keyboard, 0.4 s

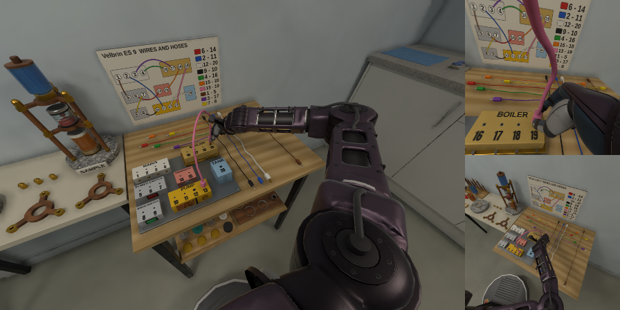R -83 436 505, -53 85 -4, -7 0 100, 4, tips 12 27 104, 13 49 105, 5 38 53, -9 36 47, -18 35 43. Base. Head -39 47. Camera 532, 0 73 69, 100 0 0

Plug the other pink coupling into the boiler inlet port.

> f5 x4 thumb 0 1 0
